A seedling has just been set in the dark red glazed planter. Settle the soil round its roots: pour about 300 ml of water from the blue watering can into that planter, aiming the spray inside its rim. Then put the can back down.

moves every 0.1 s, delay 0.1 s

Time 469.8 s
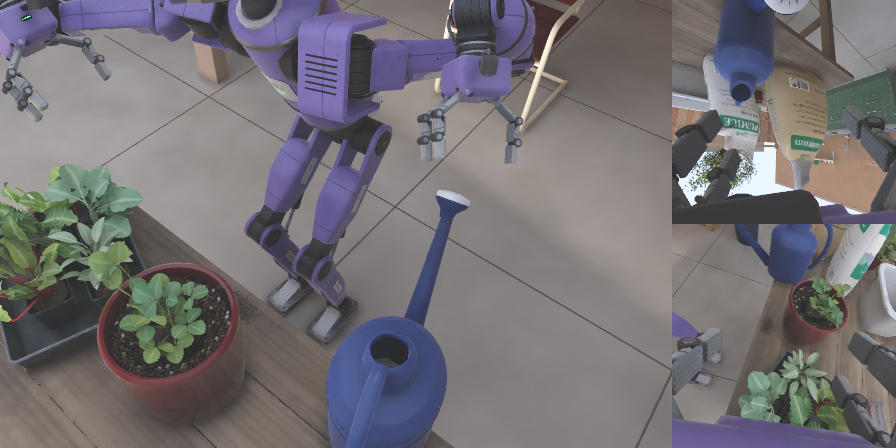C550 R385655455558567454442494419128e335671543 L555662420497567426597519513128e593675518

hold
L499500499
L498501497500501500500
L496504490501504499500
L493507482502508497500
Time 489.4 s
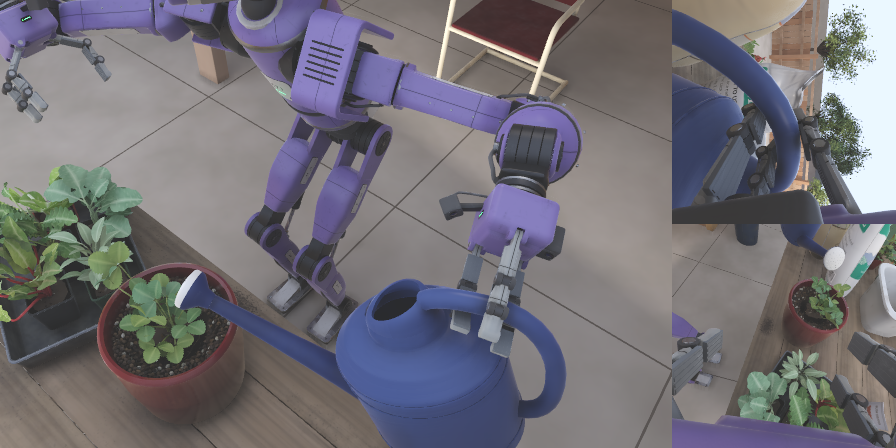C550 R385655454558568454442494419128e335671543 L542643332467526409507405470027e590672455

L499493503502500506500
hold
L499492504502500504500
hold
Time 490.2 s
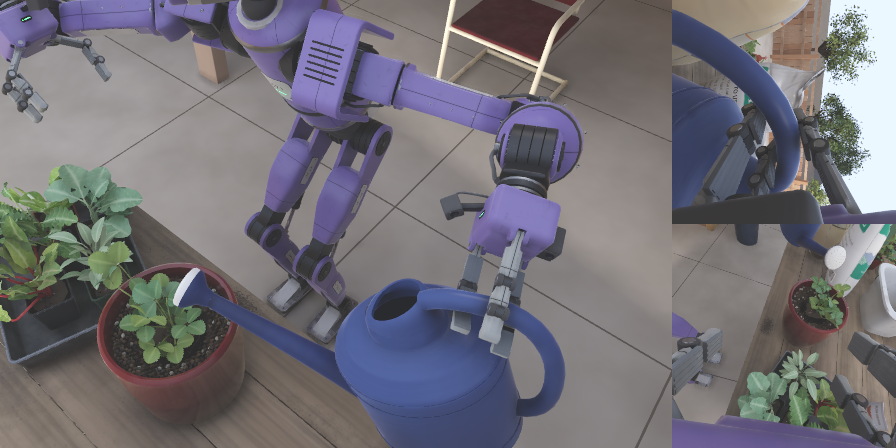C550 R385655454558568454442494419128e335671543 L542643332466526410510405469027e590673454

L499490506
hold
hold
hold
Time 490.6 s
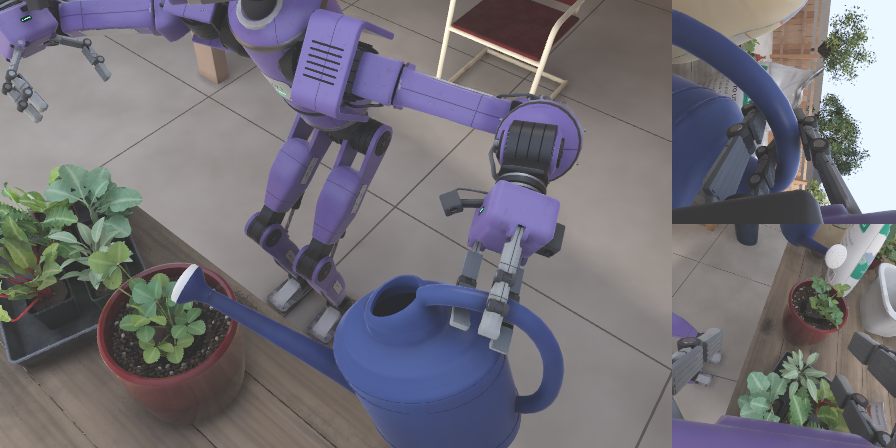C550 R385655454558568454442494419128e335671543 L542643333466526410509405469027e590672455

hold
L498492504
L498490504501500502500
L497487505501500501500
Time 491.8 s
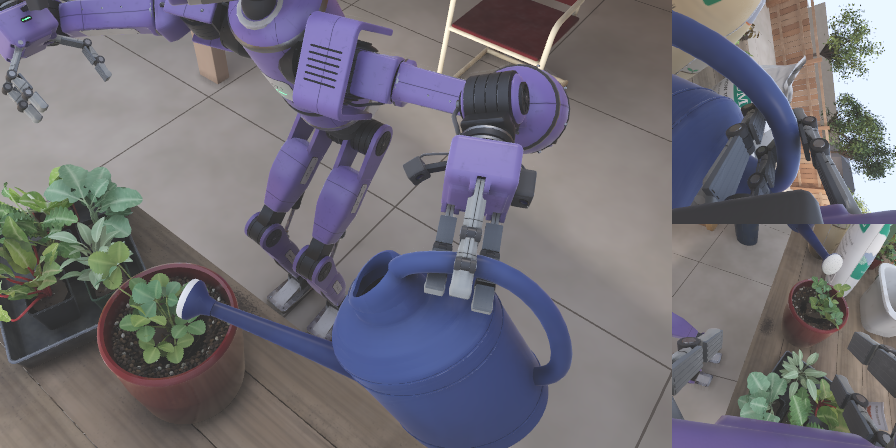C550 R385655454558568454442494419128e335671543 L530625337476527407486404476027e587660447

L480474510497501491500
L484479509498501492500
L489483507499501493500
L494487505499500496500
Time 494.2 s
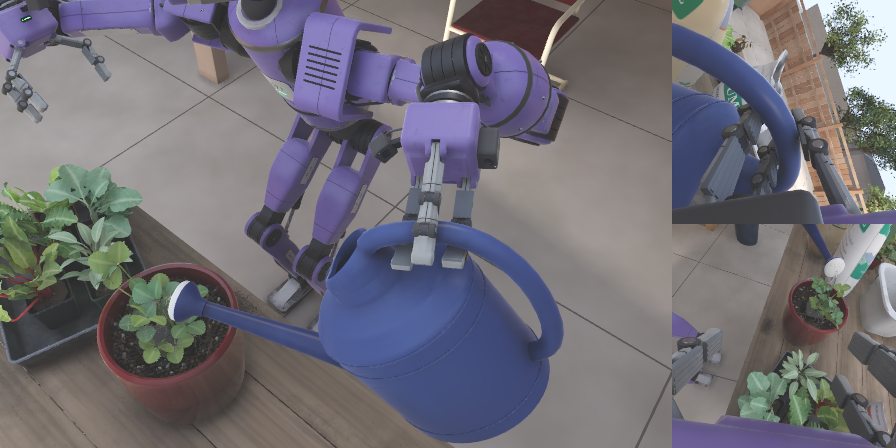C550 R385655454558568454442494419128e335671543 L523617340479526406471406480025e583655443

hold
hold
hold
hold
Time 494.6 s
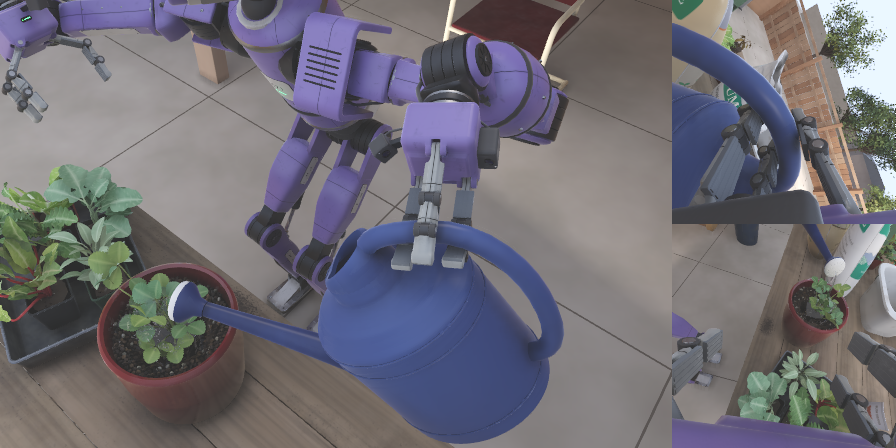C550 R385655454558568454442494419128e335671543 L523617340479526406472406481025e584655443

hold
hold
hold
hold
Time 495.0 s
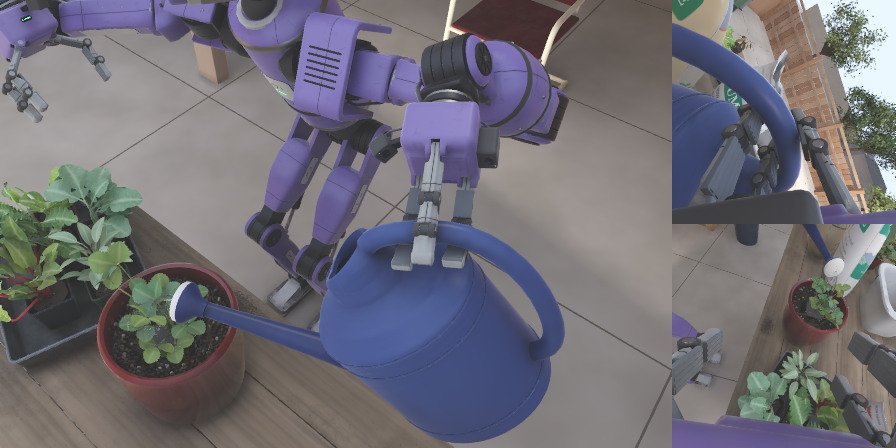C550 R385655454558568454442494419128e335671543 L523617340479525406472406481025e584655443

hold
hold
hold
hold
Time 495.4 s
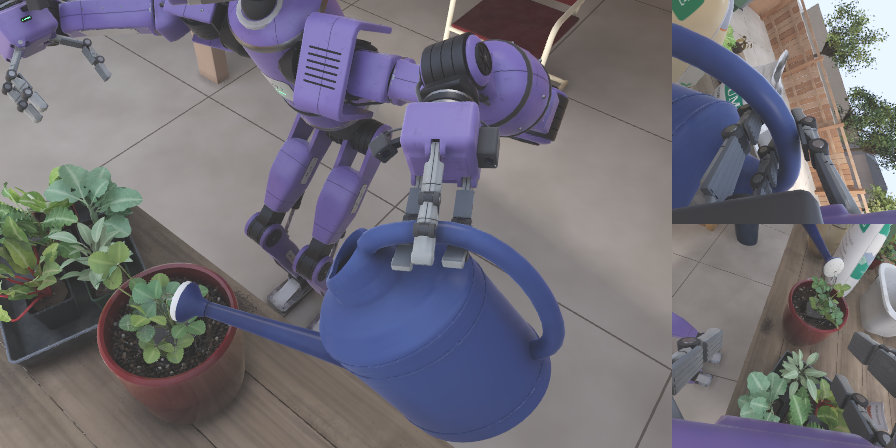C550 R385655454558568454442494419128e335671543 L523617340479526406471406481025e584655443

hold
hold
hold
hold
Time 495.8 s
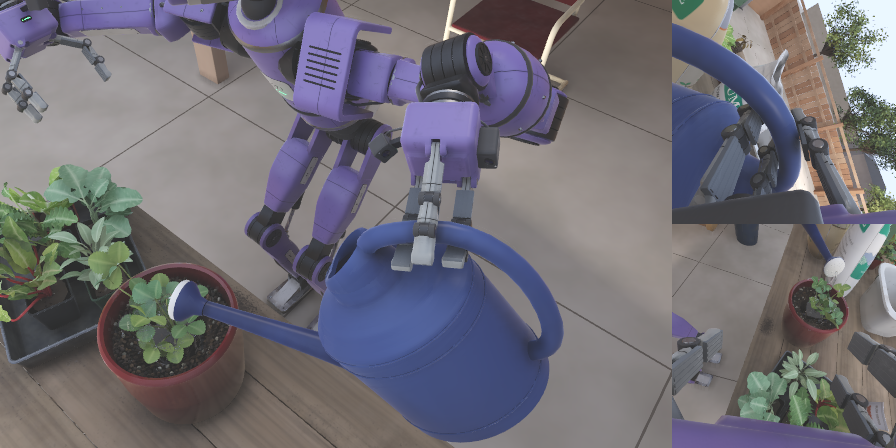C550 R385655454558568454442494419128e335671543 L523617340479526406471406480025e583655443

hold
hold
hold
hold
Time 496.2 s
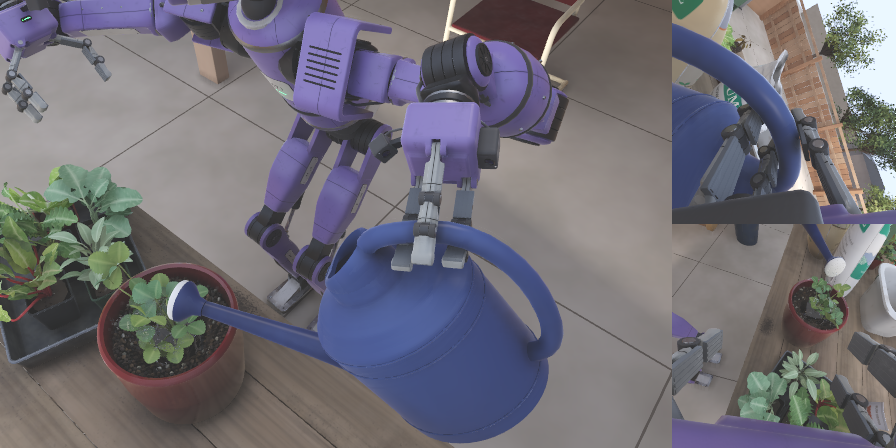C550 R385655454558568454442494419128e335671543 L523617340479526406471406480025e584655443

hold
hold
hold
hold
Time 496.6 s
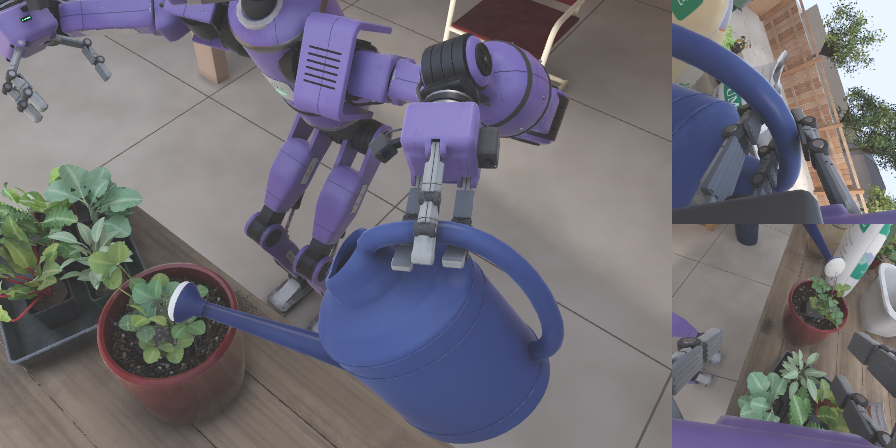C550 R385655454558568454442494419128e335671543 L523617340479526406472406481025e584655443

hold
hold
hold
hold
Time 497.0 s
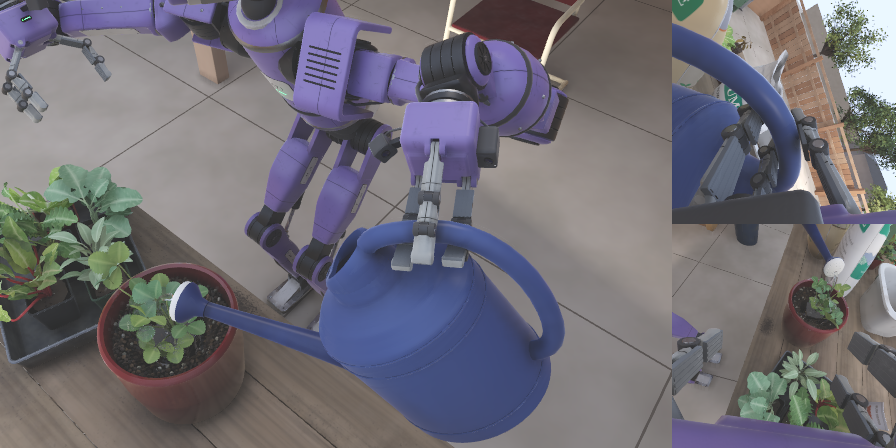C550 R385655454558568454442494419128e335671543 L523617340479525406471406481025e584655443

hold
hold
hold
hold
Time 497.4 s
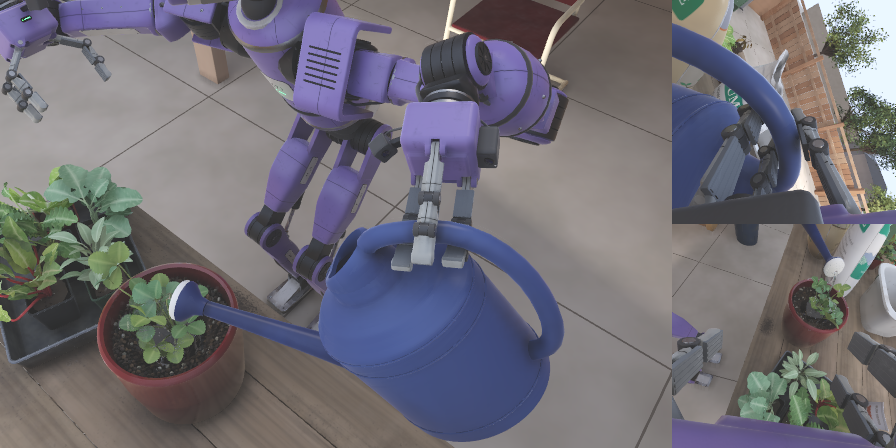C550 R385655454558568454442494419128e335671543 L522617340479526406471406481025e583655443

hold
hold
hold
hold
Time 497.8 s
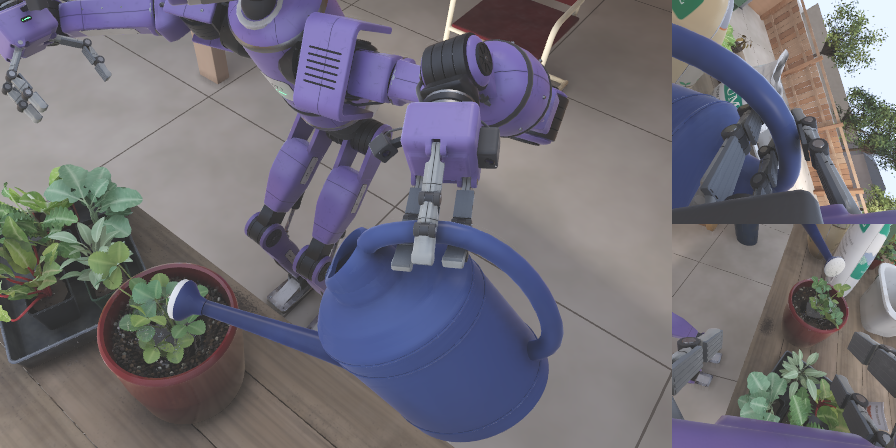C550 R385655454558568454442494419128e335671543 L523617340479526406471406480025e583655443

hold
hold
hold
L501495503
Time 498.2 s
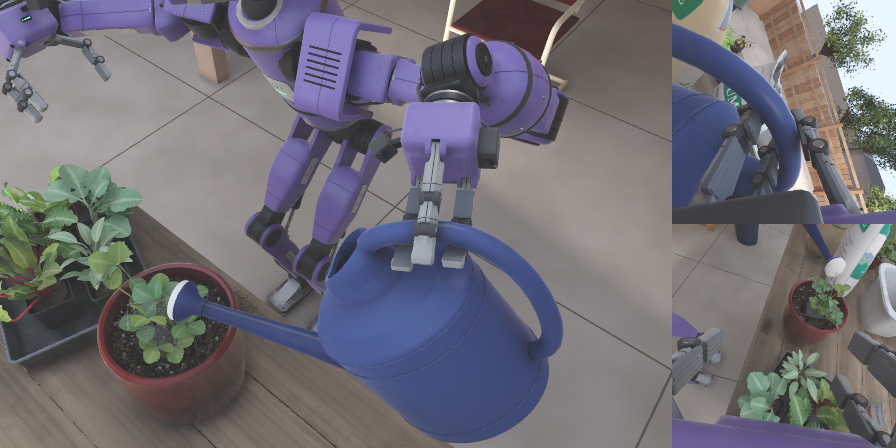C550 R385655454558568454442494419128e335671543 L523617340479526406472406481025e584655443

L503497503500500499500
L508502501501500503500
L513508499502500506500
L518514497504500509500e509511513
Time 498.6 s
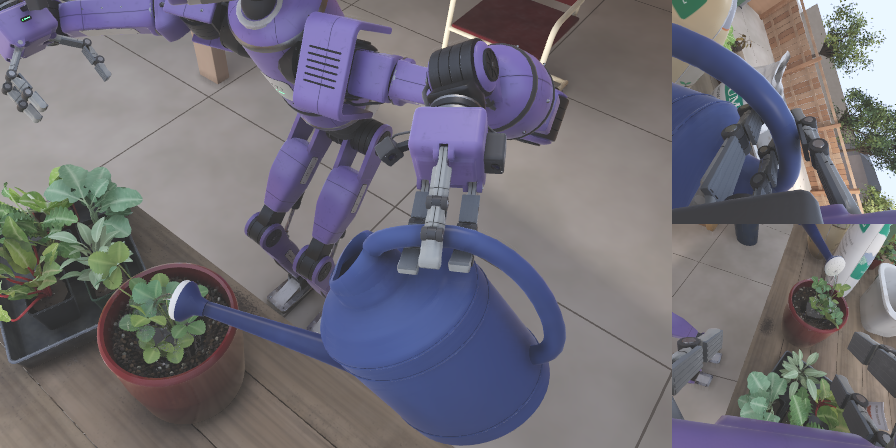C550 R385655454558568454442494419128e335671543 L526620339477525406477405480025e585658445

L522518496504500510500e509513514
L524522495505499511500e509515515
L523524495505499513500
L519524497505500514500
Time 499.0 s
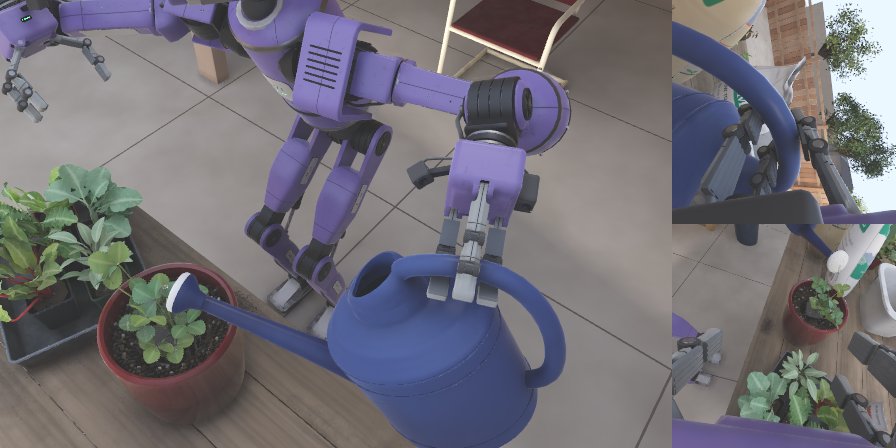C550 R385655454558568454442494419128e335672543 L537632335473526407494403475025e589665452

L513521499505502513500
L505516502505505511500
L499512504504507508500
L493507506503509505500
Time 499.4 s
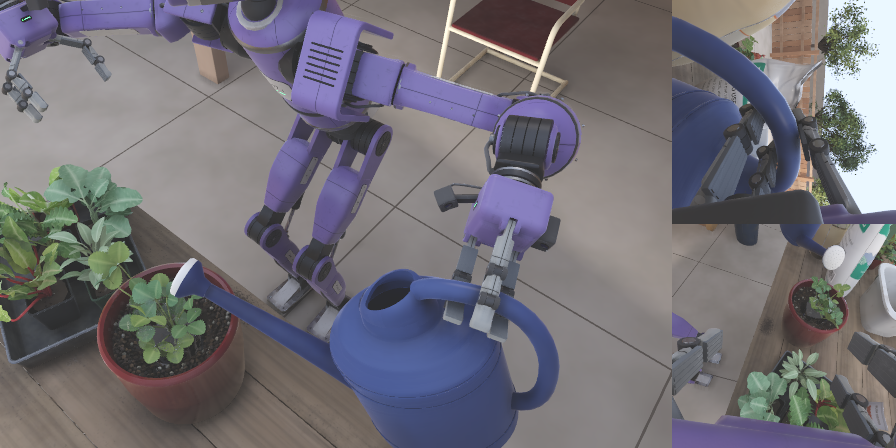C550 R385655454558568454442494419128e335672543 L540643335462526411504405470025e591673455

L489504507503510504500
L487502508503511504500
L486502509502512504500
L486502509502512503500
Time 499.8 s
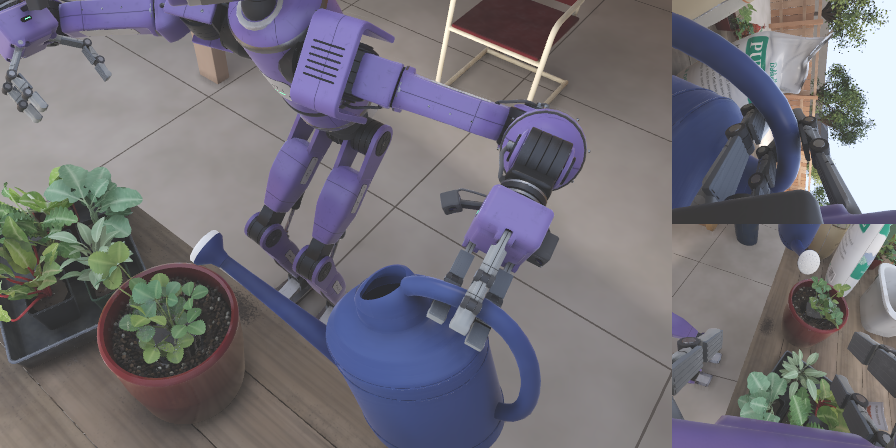C550 R385655454558568454442494419128e335672543 L534646337445526420499405469026e589677453

L486503508502511502500
L486502508503512502500
L486502509503512503500
L486502509503512503500
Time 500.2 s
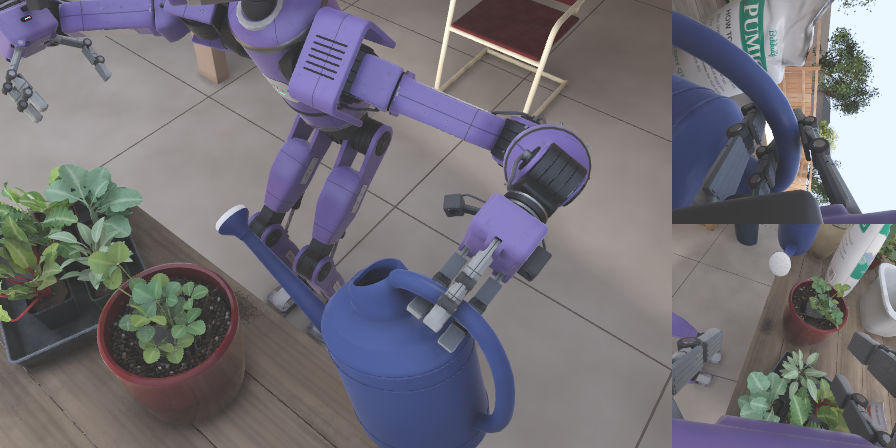C550 R385655454558568454442494419128e335672543 L528650340431526433493405470026e587681449

L487504508503511502500
L487506508503510502500
L488511508503509502500
L490518507505507503500
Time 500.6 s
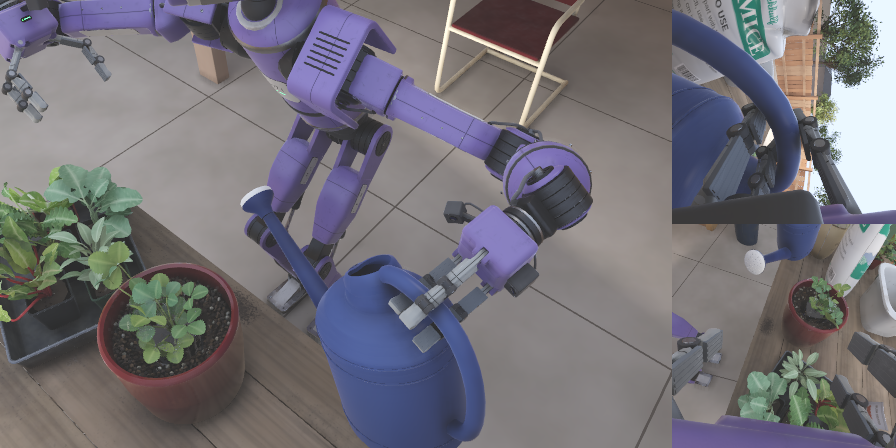C550 R385655454558568454442494419128e335672543 L523655342420526446488405472027e584685446

L491524506506505503500
L492529506506504503500
L493531506505504502500
L495530504505504502500
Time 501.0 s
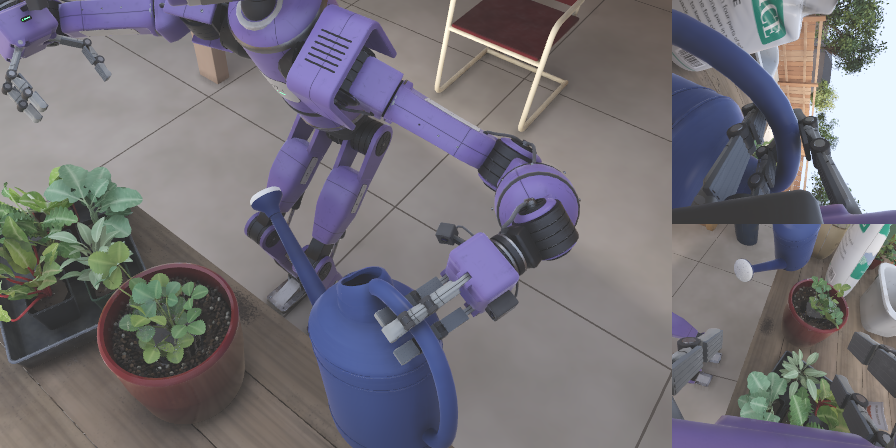C550 R385655454558568454442494419128e335672543 L519669344416525452489405470027e583693447

L498527501506503503500e496511501
L501523497508502504500e496507499
L504518494509501504500e496503495
L507514490510500504500e496498492
